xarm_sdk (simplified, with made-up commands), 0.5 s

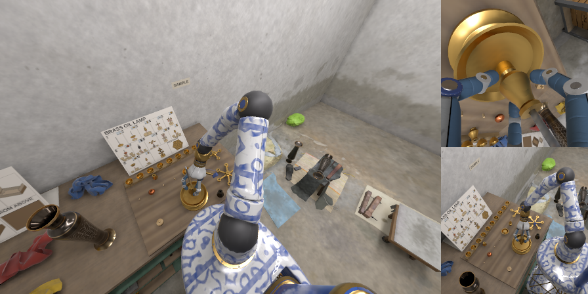R 370 7 104, -17 48 -86, -26 82 51, 46, tips 0 -31 146, 28 15 146, -26 15 146. Base. Camera 3 104 826, 53 -40 -75, -60 -80 0
arm.set_servo_cartesian([370.0, 6.7, 103.9, 149.5, -1.0, -161.8])
arm.set_gripper_position(275)
arm.move_thumb(0.0, -31.3, 145.7)
arm.move_index(27.5, 15.3, 146.1)
arm.move_middle(-25.9, 15.5, 145.6)
base.move(0.0, 0.0, 0.0)

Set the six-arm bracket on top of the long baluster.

arm.set_servo_cartesian([376.3, -19.9, 131.6, 149.9, -0.7, -163.8])
arm.set_gripper_position(303)
arm.move_thumb(0.0, -33.6, 146.3)
arm.move_index(28.7, 17.0, 146.1)
arm.move_middle(-28.7, 16.6, 146.2)
